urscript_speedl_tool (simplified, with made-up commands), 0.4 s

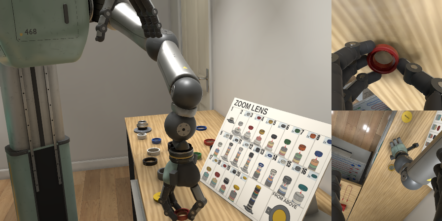R -90 15 836, 0 100 0, 77 0 64, 126, tips 0 -75 145, 23 74 147, 0 74 147, -23 74 147. L 23 468 791, 0 100 0, 88 0 -47, 36, tips 0 22 143, 23 -24 146, 0 -32 147, -23 -14 144. Base. Camera 1363, -1 24 97, 100 5 0

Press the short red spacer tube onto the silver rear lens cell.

right: speedl(in_tool([0.000, -0.002, 0.000, 0.00, 0.00, 0.00]), a=5)
right: rq_move(0)
right: set_thumb([0.000, 0.000, 0.000])
right: set_index([0.000, 0.000, 0.000])
right: set_middle([0.000, 0.000, 0.000])
right: set_ring([0.000, 0.000, 0.000])
left: speedl(in_tool([0.166, -0.084, -0.033, -0.01, -0.01, 0.00]), a=5)
left: rq_move(213)
left: set_thumb([0.000, 0.000, 0.000])
left: set_index([0.000, 0.000, 0.000])
left: set_middle([0.000, 0.002, -0.001])
left: set_ring([0.000, 0.000, 0.000])
set_base([0.000, 0.000, 0.000])
